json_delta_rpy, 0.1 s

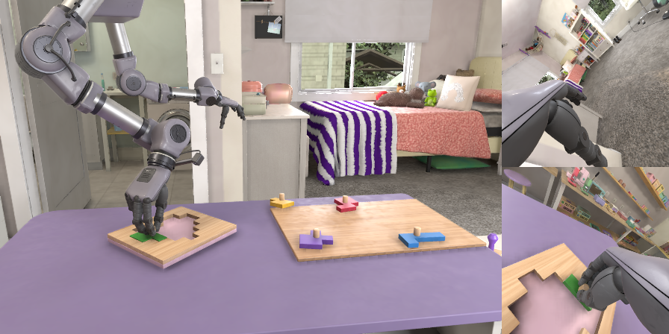R -15 -445 38, -2 -2 -100, -78 -62 3, 6, tips 15 37 124, 21 57 125, 5 57 125, -12 43 55, -28 41 51. L 548 341 126, 23 27 -94, -96 -12 -26, 96, tips 15 12 123, 26 -105 124, 5 -106 125, -16 -106 122, -40 -102 103. Base. Camera -200 -1284 413, 44 85 -27, 89 -46 -1

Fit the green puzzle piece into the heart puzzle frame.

{"right": {"position": {"x": -0.4, "y": 0.2, "z": 0.8}, "rotation": {"roll": 0.0, "pitch": 0.0, "yaw": -0.2}, "grip": 0.00, "thumb": {"thumb_x": -0.8, "thumb_y": -6.1, "thumb_z": 2.6}, "index": {"index_x": 0.5, "index_y": 3.7, "index_z": 1.8}, "middle": {"middle_x": 0.0, "middle_y": 2.1, "middle_z": 1.1}}}
